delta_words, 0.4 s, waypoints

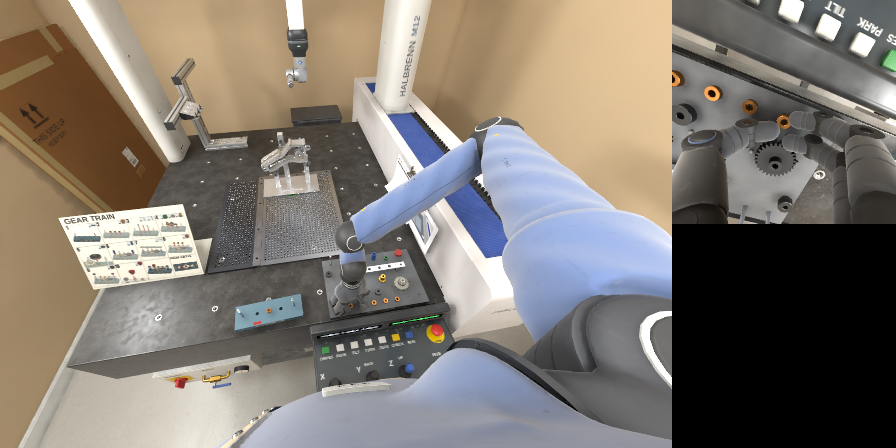R 47 856 352, 0 100 0, -88 0 -47, 7, tips 0 -17 159, 15 15 161, -15 9 159. Base. Camera 873, 0 75 66, 100 0 0

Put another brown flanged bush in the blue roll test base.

R left 21 up 59 near 3 ccw 1 close 7t500502499i500496498m500500500 B500500500
